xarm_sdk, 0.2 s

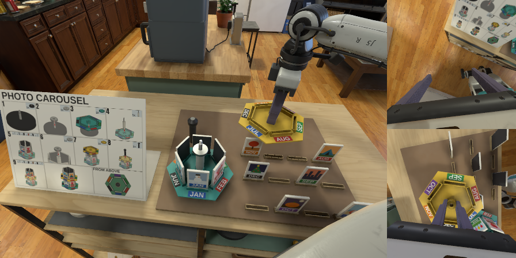R 439 -448 974, 1 -1 -100, -64 77 -1, 27. L 403 362 1175, 0 0 -100, 0 -100 0, 128. Base. Head -26 44. Camera 144 -36 1351, 65 -32 -69, -44 -90 0
right.set_servo_cartesian([438.8, -448.2, 974.0, -179.3, 0.0, -140.1])
right.set_gripper_position(176)
left.set_servo_cartesian([402.8, 362.3, 1175.1, -179.9, 0.0, 0.0])
left.set_gripper_position(850)
base.move(0.0, 0.0, 0.0)
head.move(-26.0, 43.9)

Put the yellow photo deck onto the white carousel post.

right.set_servo_cartesian([439.6, -389.6, 990.9, -179.8, -0.1, -125.1])
right.set_gripper_position(1)
left.set_servo_cartesian([402.6, 362.4, 1175.4, -180.0, 0.0, 0.0])
base.move(-0.2, 0.0, 0.0)
